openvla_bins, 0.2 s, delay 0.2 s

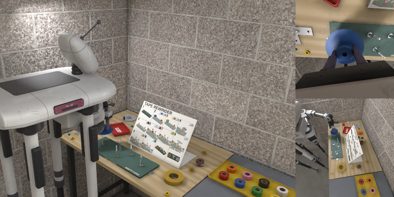R -282 183 1872, -3 93 37, 90 18 -39, 49. Base. Camera 996, 3 -93 -36

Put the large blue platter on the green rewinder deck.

126 135 131 128 128 128 90 128 128 128
